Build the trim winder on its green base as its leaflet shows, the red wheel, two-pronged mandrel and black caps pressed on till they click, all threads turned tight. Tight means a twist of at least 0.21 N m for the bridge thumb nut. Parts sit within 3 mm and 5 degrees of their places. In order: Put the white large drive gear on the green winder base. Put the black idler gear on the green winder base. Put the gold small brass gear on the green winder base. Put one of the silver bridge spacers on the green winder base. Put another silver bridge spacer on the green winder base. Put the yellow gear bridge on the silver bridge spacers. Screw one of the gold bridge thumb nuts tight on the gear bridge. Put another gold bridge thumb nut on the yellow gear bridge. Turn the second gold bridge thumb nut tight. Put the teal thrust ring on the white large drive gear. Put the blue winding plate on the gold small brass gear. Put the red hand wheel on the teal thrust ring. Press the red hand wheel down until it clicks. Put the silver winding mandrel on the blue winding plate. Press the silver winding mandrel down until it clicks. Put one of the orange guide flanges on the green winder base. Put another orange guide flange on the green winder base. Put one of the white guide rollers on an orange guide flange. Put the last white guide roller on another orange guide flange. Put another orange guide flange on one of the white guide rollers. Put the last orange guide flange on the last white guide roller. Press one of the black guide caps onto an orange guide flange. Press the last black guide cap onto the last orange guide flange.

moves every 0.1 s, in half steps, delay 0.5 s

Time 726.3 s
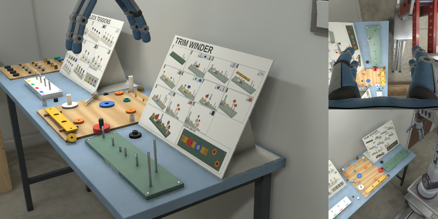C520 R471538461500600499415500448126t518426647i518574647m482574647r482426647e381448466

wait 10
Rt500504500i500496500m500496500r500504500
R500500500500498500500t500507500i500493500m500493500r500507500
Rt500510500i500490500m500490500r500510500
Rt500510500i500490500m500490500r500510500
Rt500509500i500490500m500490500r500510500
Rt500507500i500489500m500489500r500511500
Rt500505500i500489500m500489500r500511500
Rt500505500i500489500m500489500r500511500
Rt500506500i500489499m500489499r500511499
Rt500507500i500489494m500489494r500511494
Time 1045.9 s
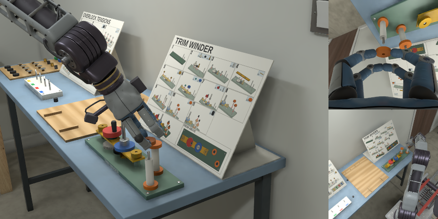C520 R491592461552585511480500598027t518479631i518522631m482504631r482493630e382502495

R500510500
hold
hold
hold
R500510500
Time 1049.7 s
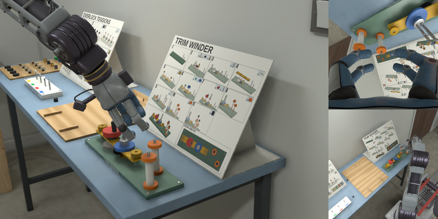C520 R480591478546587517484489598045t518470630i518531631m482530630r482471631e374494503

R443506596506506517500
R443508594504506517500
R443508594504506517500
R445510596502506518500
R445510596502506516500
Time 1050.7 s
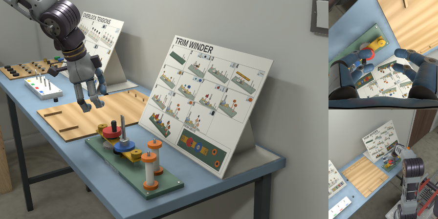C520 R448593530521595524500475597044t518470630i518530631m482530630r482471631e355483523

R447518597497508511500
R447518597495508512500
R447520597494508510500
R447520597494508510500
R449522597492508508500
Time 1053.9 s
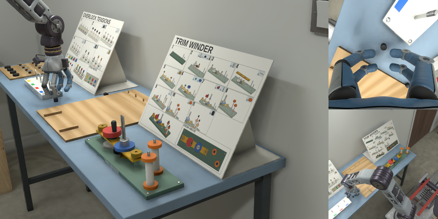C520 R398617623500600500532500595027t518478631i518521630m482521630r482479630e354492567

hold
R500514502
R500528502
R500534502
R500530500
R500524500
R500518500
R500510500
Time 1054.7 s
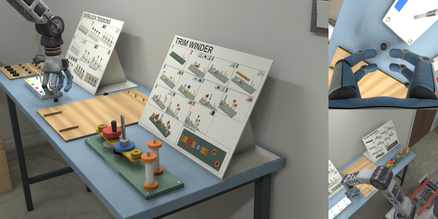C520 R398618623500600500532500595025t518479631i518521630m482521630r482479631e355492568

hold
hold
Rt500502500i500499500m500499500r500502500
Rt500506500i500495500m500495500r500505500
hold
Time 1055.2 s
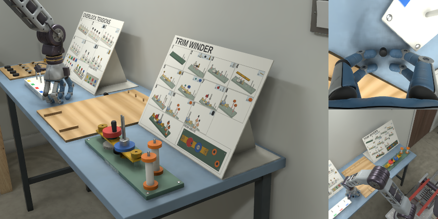C520 R398625623500600500532500595025t518479631i518521630m482521630r482479631e358495572

Ri500495500r500505500
Rt500502500i500495500m500495500r500505500
Rt500502500i500495500r500505500
Rt500498500i500501500m500495501r500505500
Rt500499499i500499499m500499500r500501499
Rt500505496i500490494m500492495r500508495
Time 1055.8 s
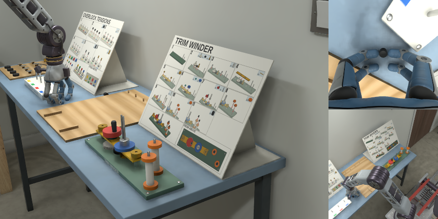C520 R398625623500600500532500595016t518485631i518517630m482517630r482483631e357495571

Rt500513492i500480488m500483488r500517488
Rt500517489i500475484m500478484r500522484
Rt500516490i500477485m500484489r500516489
Rt500516491i500476485m500483490r500517490
Ri500477485m500485491r500515491
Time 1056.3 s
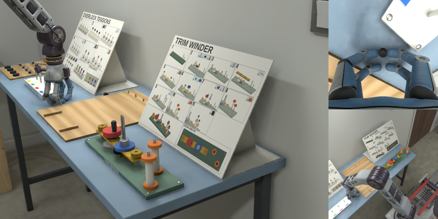C520 R398625623500600500532500595014t518484631i518515630m482512631r482488630e357495571

Rt501514491i500478486m500486492r500514491
R502498500t501512493i500481488m500489494r500511493
R503486495t501510494i500483490m500492495r500509495
R509472487t500509494i500485491m500493496r500507495
R526470461t500508495i500486492m500494497r500506496
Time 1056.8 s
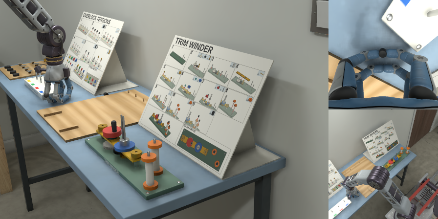C520 R398625623500600500532500595010t518486630i518513630m482506626r482495627e357495571

R544476434i500487493m500495498r500505497
R554480419t500507496i500488493m500496498
R557480414r500505497
R557478412m500497498
R556478410i500489494r500504497
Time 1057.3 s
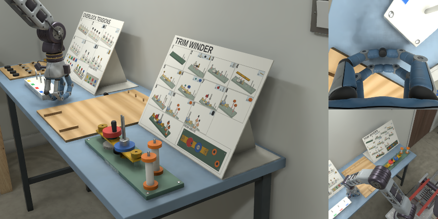C520 R400622621500600500532500595010t519486630i518513631m482506627r482495627e357493569

R557478412
R557476412
R557474414
R557474414
R557476414i500488493m500496498r500505497
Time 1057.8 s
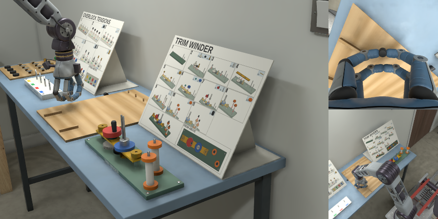C520 R414616599500600500532500595010t519486630i518513631m482506627r482494628e359489557

R557476412
R557474412
R557474414
R557474414
R557474414
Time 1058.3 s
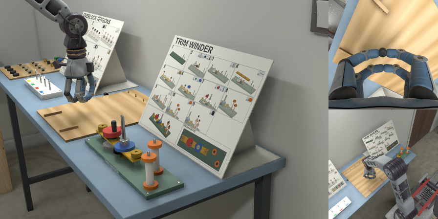C520 R430609575500600500532500595010t519486630i518513631m482506627r482494627e362488546

R557474412
R557476412
R557476414
R557476414
R557478412
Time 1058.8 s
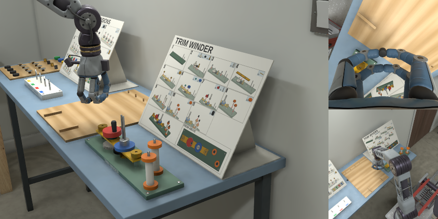C520 R445602552500600500532500595010t519486630i518513631m482506627r482494627e367488537

R557480412
R557480414
R559482412
R559484412
R559488412
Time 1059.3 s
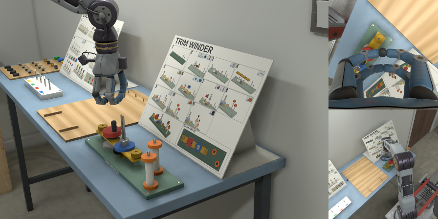C520 R461595528500600500532500595010t519486630i518513631m482506627r482494627e375492528

R557492412
R559496412
R559502412
R555508415
R546516427
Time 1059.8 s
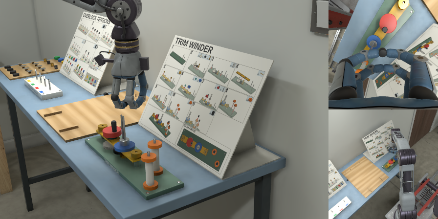C520 R477590505500600500532500595010t519486630i518513631m482506627r482494627e386499519

R538524444500500498500
R525524465
R512520483
hold
R500504498
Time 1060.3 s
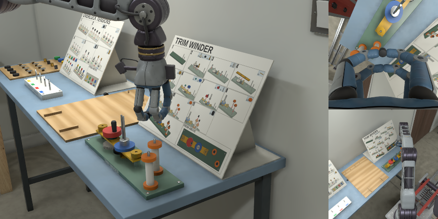C520 R492591481499600500532500595010t519486630i518513631m482506627r482494627e401514507

hold
hold
hold
hold
hold
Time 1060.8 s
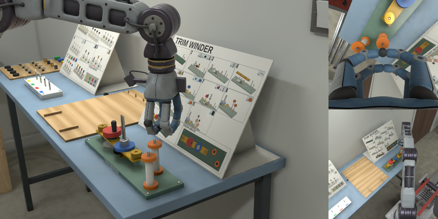C520 R497595475500600500532500595010t519486630i518513631m482506627r482494627e407523502

R495510503
R489520505
R491522504
R496516501
R500514500i501487492
R500510500i501487492
R500506500i501487492
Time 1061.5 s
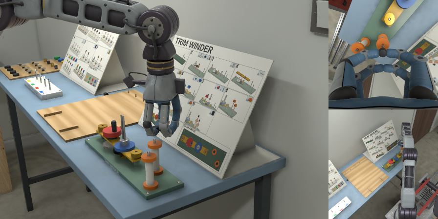C520 R496597475500600500532500595010t519486630i518513631m482506627r482494627e406523502

Ri501487493
Ri501487493
Ri501487493m500495498
Rt500509495i501485490m500493496r500508495
Rt500514492i501478485m500486491r500515490
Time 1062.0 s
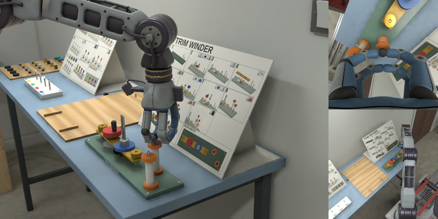C520 R495601475500600500532500595010t519486630i518512630m482506627r482494627e406522502

R500500500500502500500t500516490i501476482m500484489r500517488
Rt500518489i501474481m500482488r500518487
Ri501474481r500518487
Ri501474481
Ri501473481
R500502500
R500508500i501473481r500519487
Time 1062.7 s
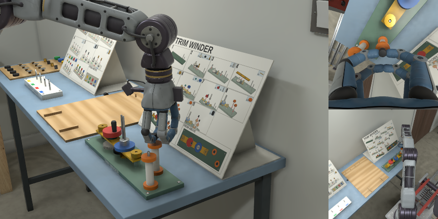C520 R495601475500600500533500594010t519486630i518513630m482506627r482495627e406522502

R500516500500498500500i501473481
R500518500i501473480
R498514500i501473480
Ri501473480
R498512500t499517490i501474482
Ri502474482
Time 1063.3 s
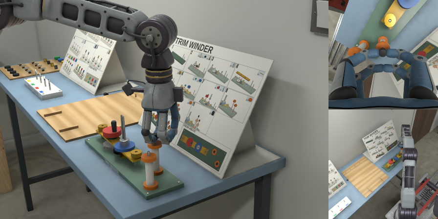C520 R495601475500600500533500594010t519487631i518513631m482505627r482495628e406522502

Ri502474482
Ri502474483
Rt501517490i502474483
R498514499i501474483
Ri501474483
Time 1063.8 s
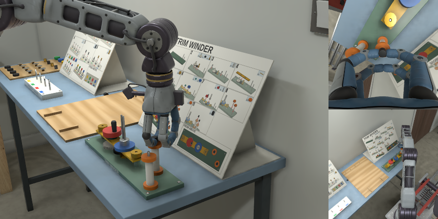C520 R495603475500600500532500595009t519487630i518512630m482506628r482495628e406523502

Ri501474483
Ri501474483
Ri501474483
R498512500i501474483
R498506500i501474483
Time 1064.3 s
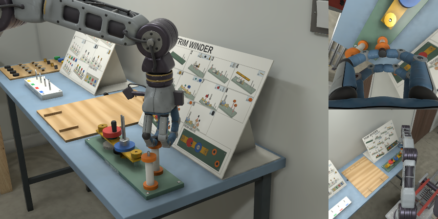C520 R495603475500600500532500595009t518487630i518512629m482506628r482495628e406523502

R498498499i501474483
R498494499i501474482
R498492500i501474481
R498492500i501473480
Rt500517488i501473480
Ri501474480
Ri501474480
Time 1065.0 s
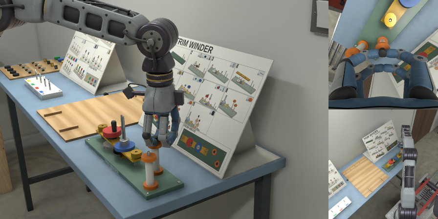C520 R495603475500600500532500595009t518487631i518512630m482506628r482495628e406523502

Rt500513491i501479486m500486491r500514490
Rt500505497i500492496m500495497r500505497
R498494500500502500500t500499500i500499500m500499500r500501500
Ri500501500m500501500r500499500
Rt500500499
Rt500500499i500501499m500501499r500499499
Rt500498499i500502499m500502500r500498500
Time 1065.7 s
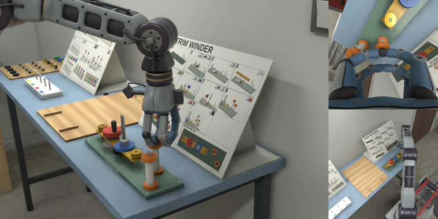C520 R495602475500600500532500595009t518487631i518512631m482506628r482495628e406522502

Rt500494499i500506499m500508501r500491501
Rt500491499i500508499m500512502r500488502
Rt500495499i500506500m500511502r500489502
Rt500499499i500503500r500493501
Rt500502500
Rt500502500r500498500
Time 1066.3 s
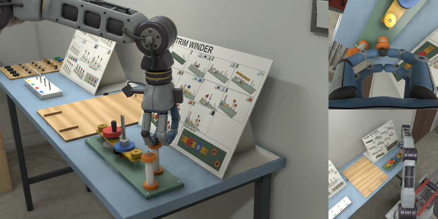C520 R495602475500600500533500594015t518483632i518515631m482508628r482492628e406522502

hold
R500496500m500501500
R498482507500496500500
R495468520500488500500
R484472551500474500500
R471488583498464500500
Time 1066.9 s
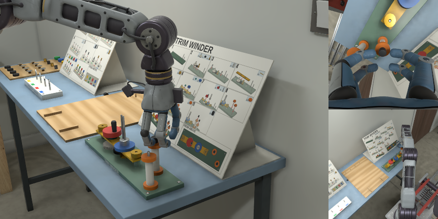C520 R495602475500600500533500594027t518479631i518521631m482520630r482480630e406522502

R465498601498458500500
R466502605500454502500
R466504605500454502500
R465504603500454500500
R463504604500454500500
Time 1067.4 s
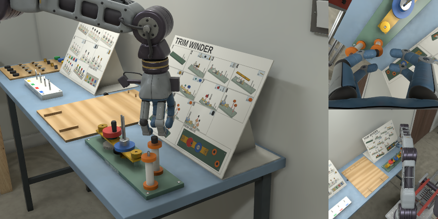C520 R492597483500600500520500598026t518479631i518521631m482521630r482479630e403518505

R463504604500454500500
R466504605500456500500
R466504605500456502500
R463506604500454502500
R463504604500454500500
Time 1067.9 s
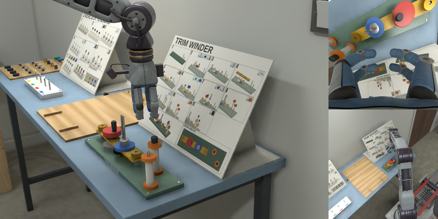C520 R483597511500600499478501597026t518479631i518521631m482521630r482479630e394506519

R465504603500454500500
R465504603500454502500
R465504603500456502500
R463506604500456500500
R463506604500454500500
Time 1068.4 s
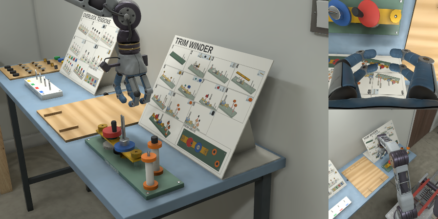C520 R473599539500600498439501579026t518479631i518521631m482521630r482479630e387500531

R465506603500454500500
R465508603500454502500
R464510605500454502500
R464510605500456500500
R465512603500456500500
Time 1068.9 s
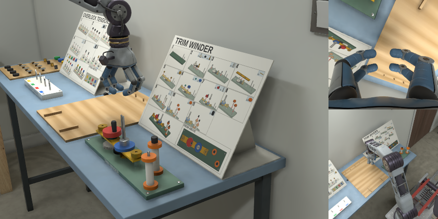C520 R463600567501600498412502547026t518479631i518521631m482521630r482479630e381497543

R465514601500454500500
R465516603500454502500
R465520601500456502500
R468524596500456500500
R471526583500460500500
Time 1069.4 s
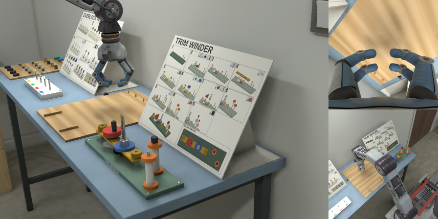C520 R453602595501600497400501506026t518479631i518521631m482521630r482479630e378498555

R477528567500468500500
R486524543502478500500
R493520522502488500500
R498510509500494500500
hold
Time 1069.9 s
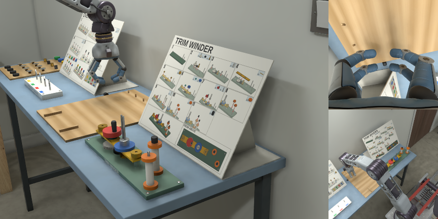C520 R444608622502600496406500465026t518479631i518521631m482521630r482479630e377503569

hold
hold
Rm500494503r500506503
hold
Rm500494503r500506503
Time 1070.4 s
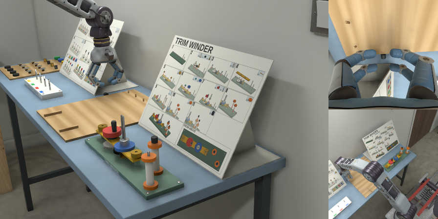C520 R441613630502600496413500451026t518479631i518521631m482521630r482479630e377508576

Rm500494502r500506502
Rm500494502r500506502
Rm500494502r500505502
Rm500497503r500502503
Rm500500503r500500503
Rm500502504r500498504
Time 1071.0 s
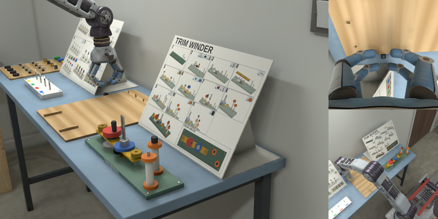C520 R441613630502600497413500451026t518479631i518521631m482515633r482485634e377508576

Rm500503504r500497504
Rm500504504r500497504
Rm500504504r500496504
Rr500498503
Rm500505503r500495503
Rm500505503r500495503
hold
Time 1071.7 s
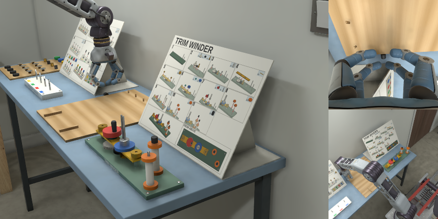C520 R441613630502600497413500451026t518479631i518521631m482513640r482487640e377508576

hold
Rm500501501
hold
hold
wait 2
R500514500
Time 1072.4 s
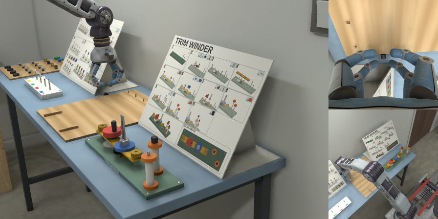C520 R441613630502600497413500451026t518479631i518521631m482520646r482479646e377508576

R500528500
R500534500500500502500
R500530500
R500526500
R500518500
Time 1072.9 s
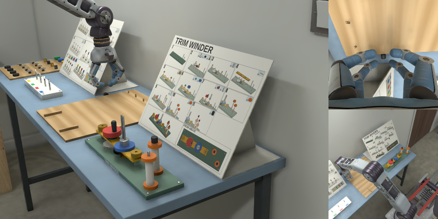C520 R441613630502600497413500451026t518479631i518521631m482521647r482479646e377508576

R500510500
hold
hold
Rm500497500r500505501
Rm500495501
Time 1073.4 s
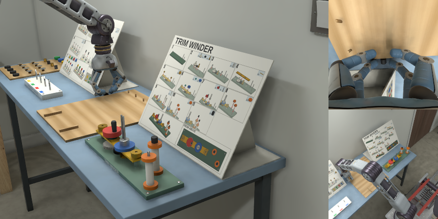C520 R441620630501600497413500451026t518479631i518521631m482521647r482479646e379510577

Rm500495501r500505501
Rr500506501
Rr500506501
Rr500506501
Rm500499500r500506500
Rm500498500r500507499
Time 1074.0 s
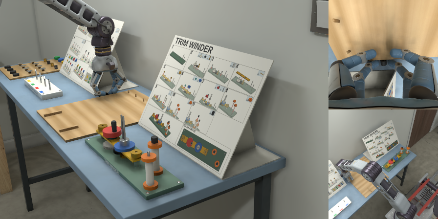C520 R442621630501600497413500451026t518479631i518521631m482518647r482482647e380511578

Rm500496500r500506499
Rr500504500
Rr500503500
Rm500495499
hold
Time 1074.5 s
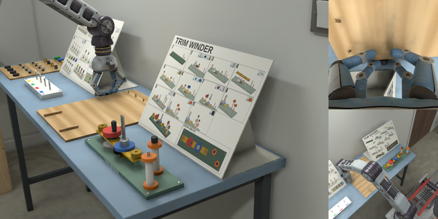C520 R442621630502600497413500451026t518479631i518521631m482517648r482487649e380510578

hold
R500504498
R500502500r500502500
hold
R500502500m500495499
hold
hold
Rm500489497r500509496
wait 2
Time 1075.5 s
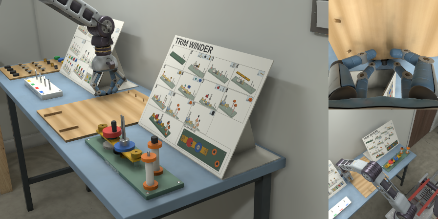C520 R442620630501600497413500451026t518479631i518521631m482516649r482488649e380510577

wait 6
R500492500
R500484500
R500482500
R500486500
hold
